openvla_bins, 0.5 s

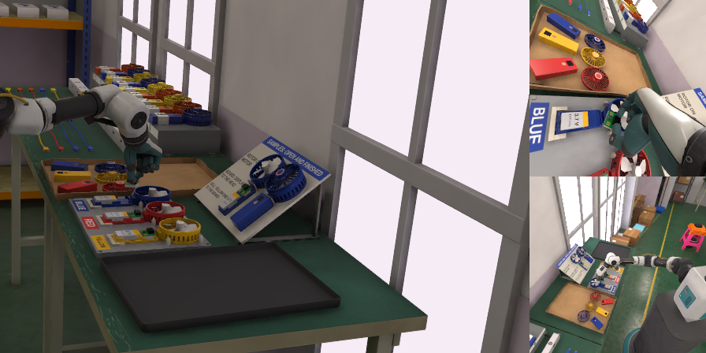R -313 16 1888, -9 96 28, 21 -26 94, 6, tips 17 32 107, 18 60 108, 7 45 63, -10 43 56, -22 42 51. Base. Camera 645, 9 -96 -28

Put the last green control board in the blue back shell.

118 135 136 134 65 109 0 128 128 128 128 128 128 128 128 128 128 128 128 128 128 128 128 128 128
